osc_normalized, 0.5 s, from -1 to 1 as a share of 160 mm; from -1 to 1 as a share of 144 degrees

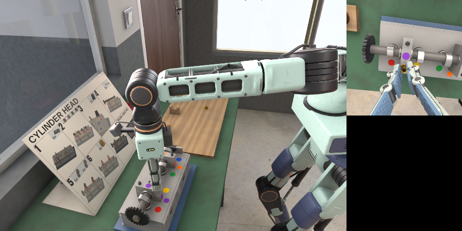R 603 276 141, 0 0 -100, 8 -100 0, 12. Base. Camera 532 778 688, 2 -83 -56, -100 1 -6

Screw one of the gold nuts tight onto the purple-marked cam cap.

[-0.003, -0.002, 0.000, -0.001, 0.000, 0.238, 0.68, 0.000, 0.000, 0.000]
